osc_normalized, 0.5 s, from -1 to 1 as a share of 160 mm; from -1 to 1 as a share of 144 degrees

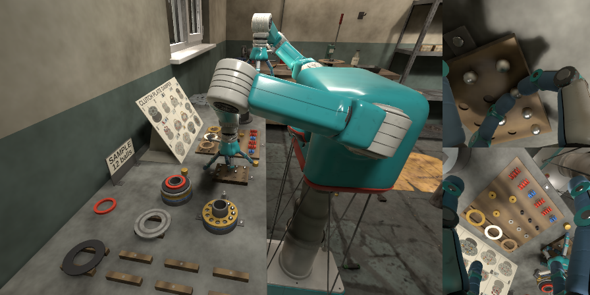R 280 -292 1152, 0 0 -100, 0 100 0, 126, tips 0 -72 123, 71 0 123, 0 71 123, -71 0 123. L 372 24 867, -1 1 -100, 35 -94 -1, 9, tips 0 12 111, 96 0 109, 0 -11 111, -96 0 108. Camera 318 713 1366, 11 -85 -51, -99 -13 1

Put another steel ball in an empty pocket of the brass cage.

[0.000, 0.000, 0.000, 0.000, 0.000, 0.000, -1.00, 0.000, 0.000, 0.000, 0.000, 0.000, 0.000, 0.000, 0.000, 0.000, 0.000, 0.000, 0.000, -0.011, 0.092, 0.165, -0.002, 0.003, 0.017, 1.00, 0.000, -0.012, -0.015, -0.050, 0.000, 0.040, 0.000, 0.021, -0.011, 0.049, 0.000, 0.041]
